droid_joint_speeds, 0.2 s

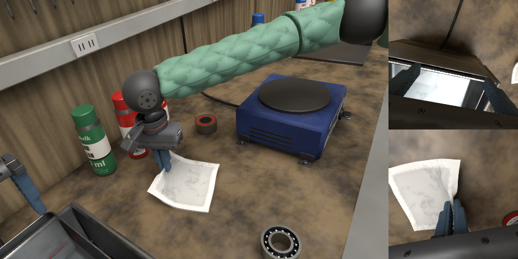R joints 92 22 -99 77 94 -84 -57, 910 -33 55, -3 -2 -100, 93 36 -4, 4. L joints 98 47 -87 89 95 -98 43, 863 302 234, 0 0 -100, 0 -100 0, 110. Torso joints 631. Camera 532 288 499, 52 -63 -58, -81 -57 -11

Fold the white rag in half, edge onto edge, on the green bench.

[0.06, 0.29, 0.05, 0.55, -0.16, 0.12, 0.27, 0.99, 0.00, -0.01, 0.00, -0.01, 0.00, 0.00, 0.00, 0.00, 0.000]
